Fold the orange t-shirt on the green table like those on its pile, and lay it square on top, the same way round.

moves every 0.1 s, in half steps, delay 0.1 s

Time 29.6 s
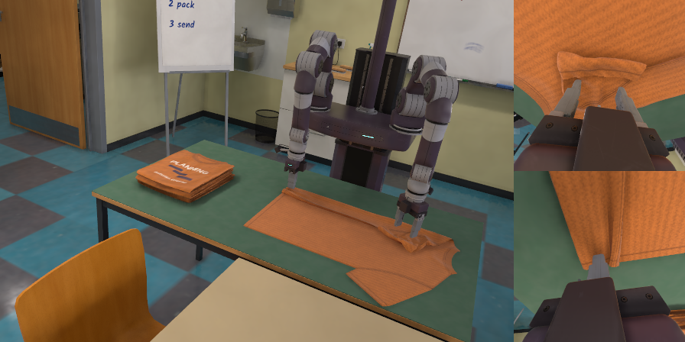C524 R554698656500600500453500412000e553571655 L652696587501600503448498585066e652569593

R504510507 L506516508494478501500
R504510507e492514481 L506514506496486500500
R501512506 L505514504498494501500
R500512504 L501514502
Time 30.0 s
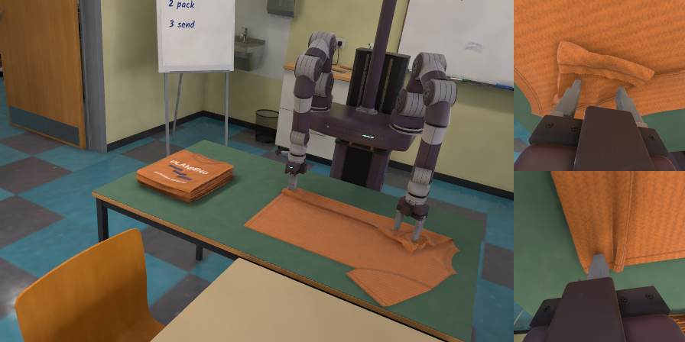C524 R555700657500600500453500412000e553573653 L653699588500600500439500579066e653572597

R501510502 L501512502
Re495508487 L501506502
hold
hold
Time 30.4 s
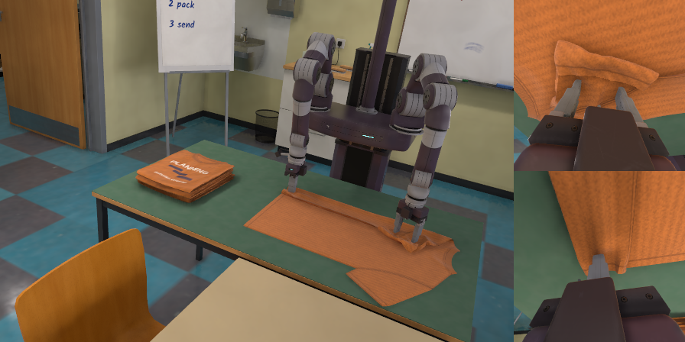C524 R555702657500600500453500412000e552575650 L654702588500600500438500579066e654575596

hold
hold
hold
R496500493498500501500 L489500492
R491500482e491500487 L477500483499500498500
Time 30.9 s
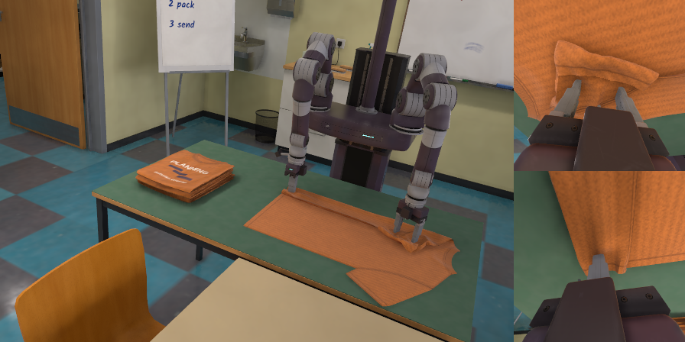C524 R555702657500600500453500412000e552575650 L653702588500600500439500579066e654575596

R489500479e488500482 L471500479
R487500480e490500485 L470498478
R488500477 L470498478
R488500477 L470500478
